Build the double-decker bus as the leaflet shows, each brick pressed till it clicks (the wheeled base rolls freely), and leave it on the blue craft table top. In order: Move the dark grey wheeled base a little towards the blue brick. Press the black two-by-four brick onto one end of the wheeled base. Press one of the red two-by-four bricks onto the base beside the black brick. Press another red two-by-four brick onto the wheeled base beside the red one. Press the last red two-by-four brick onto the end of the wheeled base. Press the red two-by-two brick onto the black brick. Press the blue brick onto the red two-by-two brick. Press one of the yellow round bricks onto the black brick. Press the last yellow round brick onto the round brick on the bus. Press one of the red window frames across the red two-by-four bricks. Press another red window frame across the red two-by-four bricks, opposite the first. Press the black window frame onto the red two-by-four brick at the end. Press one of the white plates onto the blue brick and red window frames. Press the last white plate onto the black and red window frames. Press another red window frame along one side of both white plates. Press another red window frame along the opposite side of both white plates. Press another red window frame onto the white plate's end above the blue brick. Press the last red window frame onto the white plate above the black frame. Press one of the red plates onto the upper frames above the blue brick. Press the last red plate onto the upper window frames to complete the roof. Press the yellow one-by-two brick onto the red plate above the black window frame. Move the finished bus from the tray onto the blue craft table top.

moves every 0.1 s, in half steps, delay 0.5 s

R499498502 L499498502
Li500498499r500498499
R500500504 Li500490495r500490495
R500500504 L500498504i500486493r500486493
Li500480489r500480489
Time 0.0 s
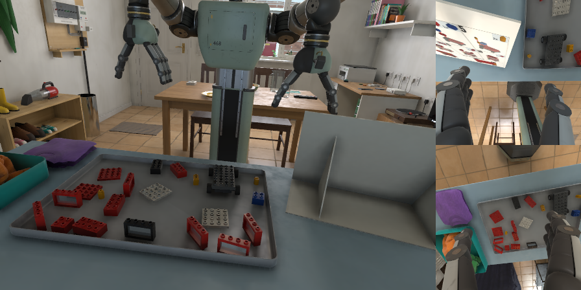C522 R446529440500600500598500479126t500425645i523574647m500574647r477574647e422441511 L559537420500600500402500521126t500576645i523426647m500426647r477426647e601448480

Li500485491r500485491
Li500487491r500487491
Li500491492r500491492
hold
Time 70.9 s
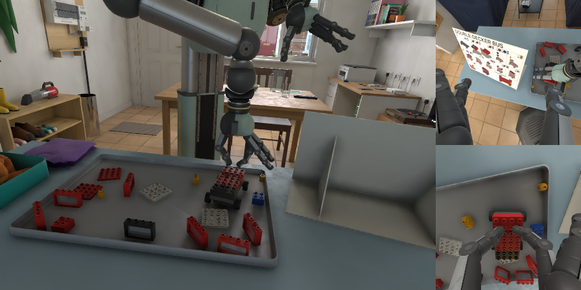C522 R516581415502600501595498470012t500484645i523602629m500514647r477600631e447480409 L563504435519576438402522497126t500576645i523397629m500426647r477397629e604412510

R499498502t500490500m500510500
Rt500488500m500512500
Rt500488500m500512500
R501498503t500490500m500510500
Rt500493500
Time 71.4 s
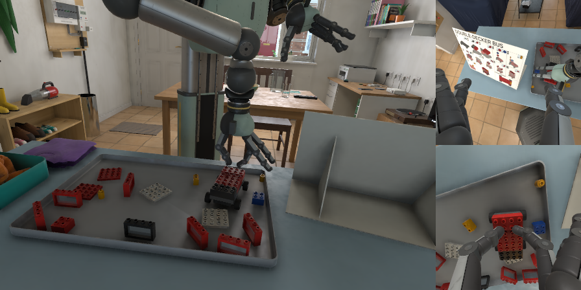C522 R516581415502600501595498469020t500481645i523603629m500518647r477600631e447481410 L563504435519576439402522497126t500576645i523397629m500426647r477397629e604412510

hold
hold
hold
R499502502500504500500
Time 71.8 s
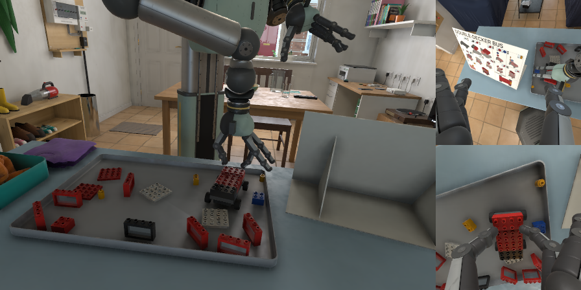C522 R516581415502600501595498469043t500469645i523603629m500530647r477600631e447480410 L563504435519576439402522497126t500576645i523397629m500426647r477397629e604412510

R498506499499510502500
R499510497499512502500
R500512500499514502500
R499510502499512502500
hold
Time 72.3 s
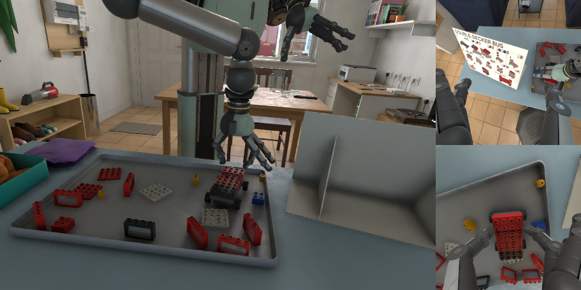C522 R516581415502600501595498468049t500466645i523603629m500533647r477600631e447481410 L563504435519576439402522497126t500576645i523397629m500426647r477397629e604412510

hold
R501498503
Rt500504500m500496500r500502498
Rt500505500m500495500
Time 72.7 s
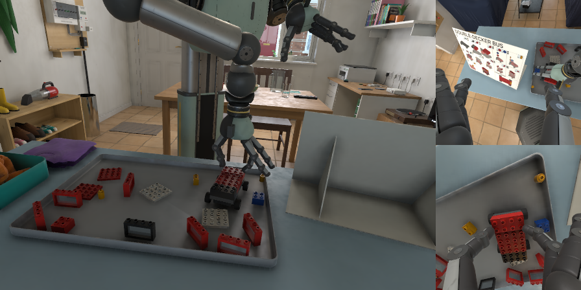C522 R515584414500600500591500459049t500466645i523603629m500533647r477600631e448482410 L563504435519576439402522497126t500576645i523397629m500426647r477397629e604412510

Rt500505500m500495500
Rt500505500m500495500
Rt500505500m500495500
Rt500505500m500495500
R499500502t500505500m500494500
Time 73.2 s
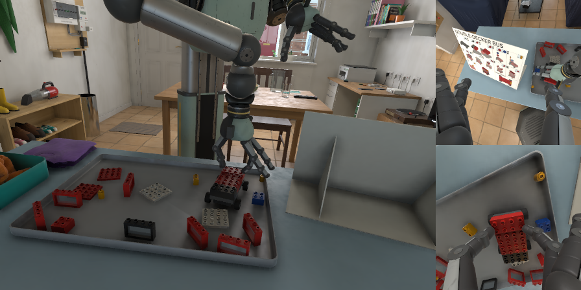C522 R515584414500600500591500459045t500468645i523603629m500531647r477600632e448482410 L563504435519576439402522497126t500576645i523397629m500426647r477397629e604412510

Rt500505500m500499500
Rt500505499i500499501m500492498
Rt500509497i500495504m500484495r500499500
Rt500513495i500494505m500477492r500496503
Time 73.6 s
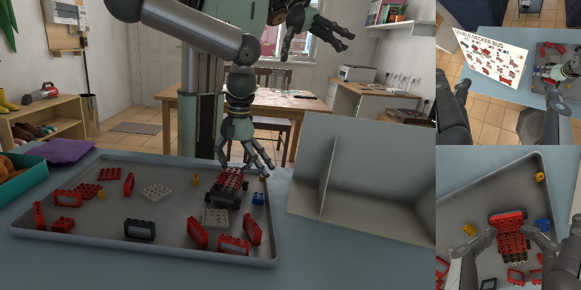C522 R516584414501600500591500459037t500473645i523603629m500528647r477599632e448482410 L563504435519576438402522497126t500576645i523397629m500426647r477397629e604412510

Ri500494505r500494505
R499498502i500494505m500478493r500495503
R498496504i500494505r500497502
R499492502i500493505
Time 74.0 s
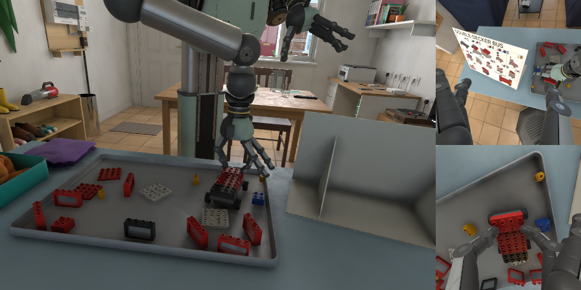C522 R515584414500600500591500459037t500474645i523602630m500528647r477599633e448482410 L563504435519576438402522497126t500576645i523397629m500426647r477397629e604412510

R501490503i500493504r500494503
R501490503i500493504r500495503
R501492503i500493504r500495503
Ri500493504r500494503
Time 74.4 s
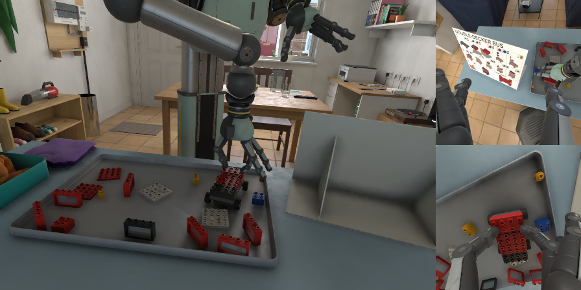C522 R515584414500600500591500459037t500473645i523594636m500528647r477590639e448482410 L563504435519576439402522497126t500576645i523397629m500426647r477397629e604412510

Ri500493504r500496502
hold
Rr500497501
R501498503
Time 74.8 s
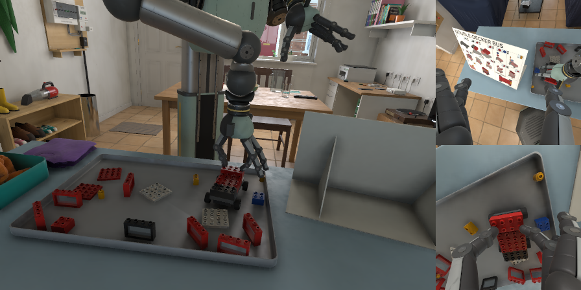C522 R515582414500600500591500459037t500473645i523585642m500528647r477585642e448482410 L563504435519576438402522497126t500576645i523397629m500426647r477397629e604412510

R502500501
R501502498501498498500i500499500r500498501
R501504498
R500504500
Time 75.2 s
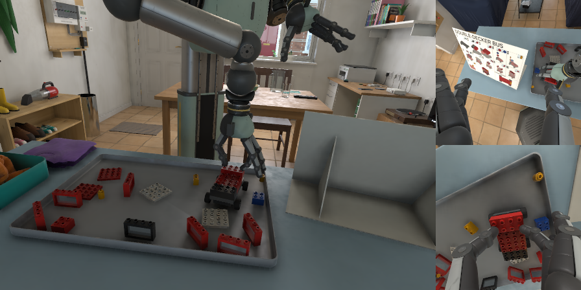C522 R515582414500600500591500459037t500473645i523579645m500528647r477580644e448481410 L563504435519576439402522497126t500576645i523397629m500426647r477397629e604412510

R500502500
hold
R499500502
R499502502
hold
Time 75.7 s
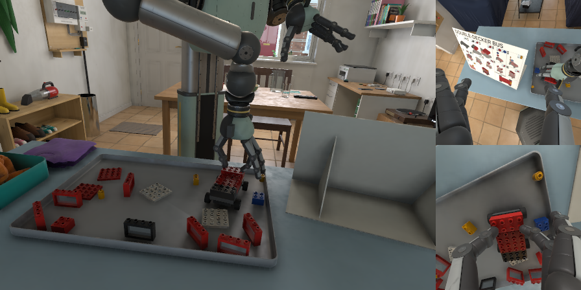C522 R515583413501600501591499460037t500473645i523578645m500528647r477578645e448482410 L563504435519576439402522497126t500576645i523397629m500426647r477397629e604412510

R498500504
hold
hold
R502500501
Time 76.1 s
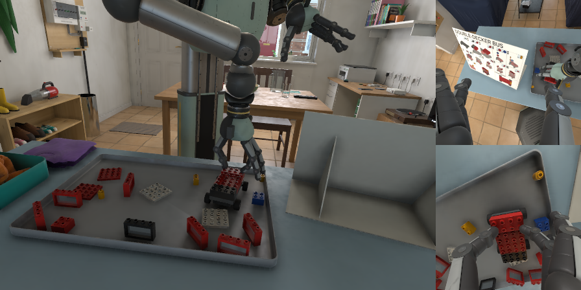C522 R515584413501600501591499460037t500473645i523578645m500528647r477578645e447482410 L563504435519576439402522497126t500576645i523397629m500426647r477397629e604412510

R504500500
hold
R501500503
R498500504
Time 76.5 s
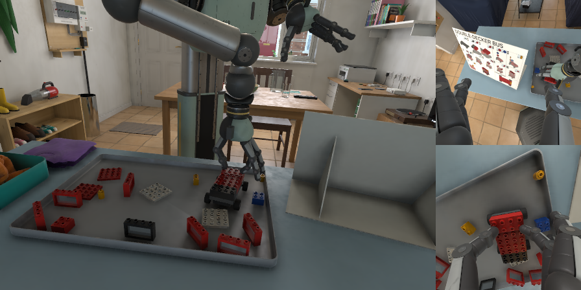C522 R515584413501600501591499460037t500473645i523578645m500528647r477578645e447482410 L563504435519576439402522497126t500576645i523397629m500426647r477397629e604412510

hold
R498502504
R499504502
R501510503
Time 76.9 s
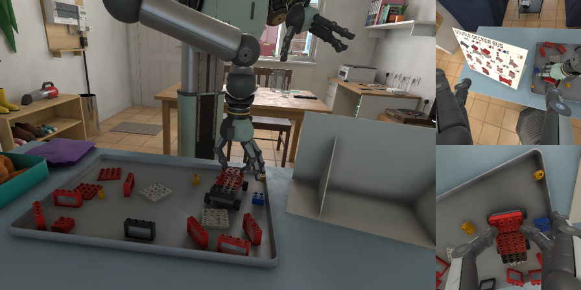C522 R515584413501600501591499460037t500473645i523578645m500527647r477578645e448482410 L563504435519576438402522497126t500576645i523397629m500426647r477397629e604412510

R501516503
R499522502
R499528502
R498530504e509508500
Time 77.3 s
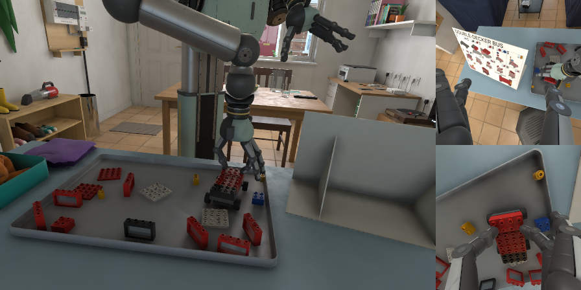C522 R515584413501600501591499460037t500473645i523578645m500527647r477578645e447483410 L563504435519576438402522497126t500576645i523397629m500426647r477397629e604412510

R496530503
hold
R495530504
R495524504
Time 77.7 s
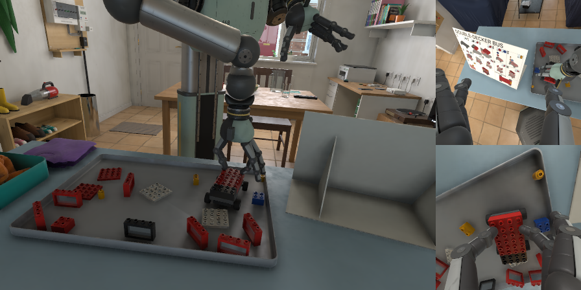C522 R516585413501600500591499459037t500471645i523578645m500526646r477578645e448483410 L563504436519576438402522497126t500576645i523397629m500426647r477397629e604412510

R495514504
R494506503
R495502504
R495500504
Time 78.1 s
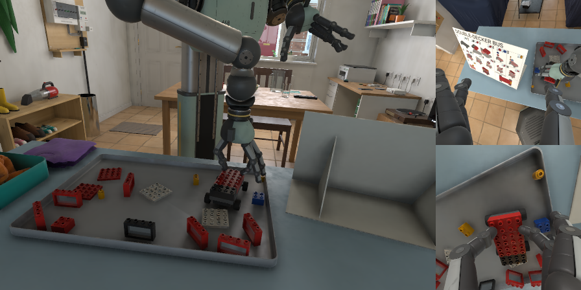C522 R516585413501600500591499459037t500471644i523578645m500526645r477578645e449483410 L563504436519576438402522497126t500576645i523397629m500426647r477397629e604412510

R498500504
hold
hold
hold
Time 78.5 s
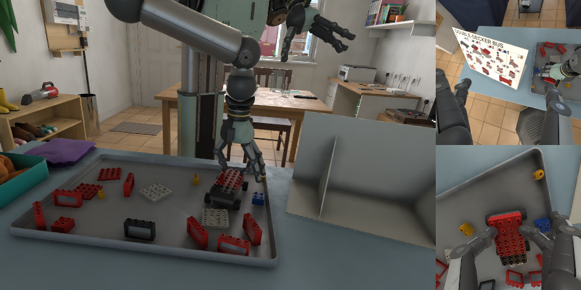C522 R516585413501600501591499459037t500471644i523578645m500526646r477578645e448482410 L563504435519577439402522497126t500576645i523397629m500426647r477397629e604412510

hold
Rt500513497i500502499m500482495r500502499
Rt500505499i500511494m500491498r500512494
Rt500496500i500517490m500502500r500514492
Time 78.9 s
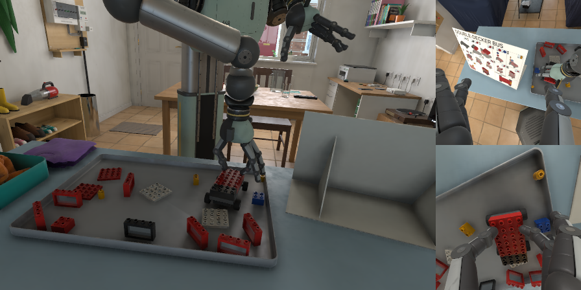C522 R516585413501600501591499459037t500472645i523578645m500527646r477578645e448482410 L563504435519576438402522497126t500576645i523397629m500426647r477397629e604412510

Rt500493500i500521486m500506500r500517489
Rt500492500m500507500r500513491
Rt500492500i500509493m500508500r500511491
Rt500496500m500504500r500507494
Rt500499500m500501500
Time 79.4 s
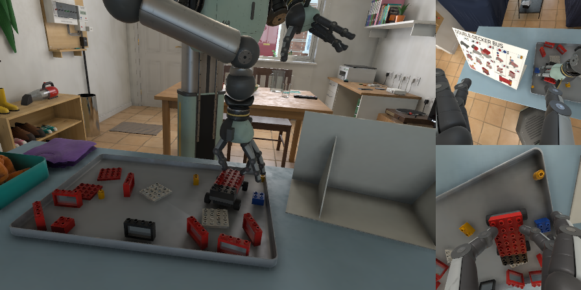C522 R516585413501600501591499459037t500472645i523584642m500527646r477584642e448482410 L563504435519576438402522497126t500576645i523397629m500426647r477397629e604412510

R496492500m500499500
R488484496
R473478488500498500500t500503500m500497500
R451478477t500506500m500494500
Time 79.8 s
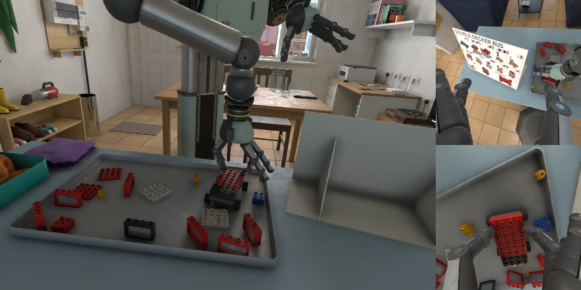C522 R515585413501600501591499460052t500465645i523602630m500534646r477600631e448482410 L563504435519576439402522497126t500576645i523397629m500426647r477397629e604412510

R430480465500496500500t500510500m500491500
R414486457500494500500t500512500m500489500
R407492453500492500500t500502500m500497500e428482521
R405496452499492502500t500506499i500497503m500491498r500497503e434480522
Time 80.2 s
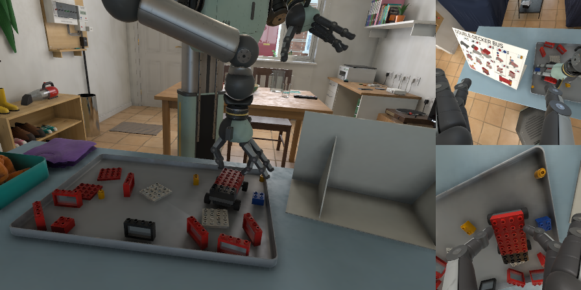C522 R514583412501600501592499460051t500465645i523603629m500534646r477602629e445481410 L563504435519576439402522497126t500576645i523397629m500426647r477397629e604412510

R404498450499492502500t500501500i500500499m500499500r500501500
R405500452500494500500
R404500450500494500500t500504499i500499500m500495499r500499501
R404500451499492502500t500500501i500502498m500500501r500499500
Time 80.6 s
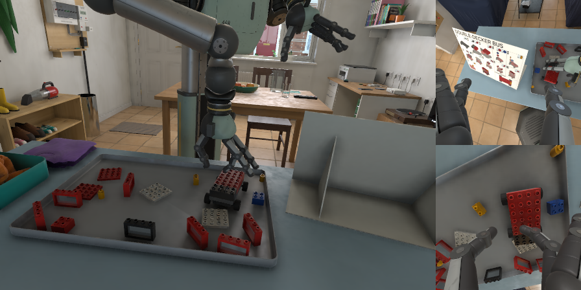C522 R498580404501600501593499463033t500474645i523603629m500524646r477602629e429477414 L563504435519576438402522497126t500576645i523397629m500426647r477397629e604412510

R405500452499492502500r500501499
R404502451499494502500t500504499i500503497m500494498r500501499
R404502451500494500500t500501500i500504496m500499500r500503497
R405500452500492500500t500503499m500496499
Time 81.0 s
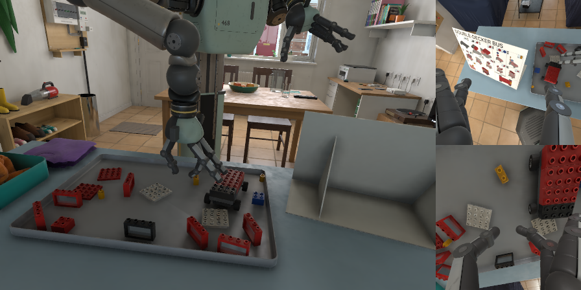C522 R474580391501600501595499469028t500476644i523599632m500521646r477602630e415475420 L563504435519576439402522497126t500576645i523397629m500426647r477397629e604412510

R404500450497492501500t500506498i500502498m500492498r500500499e486494509
R406502451497494501500t500500501i500507494m500502501r500503498e495496502
R410502452499494502500t500499501r500503498e504502497
R414504457500492500500i500506494r500503498e509502496
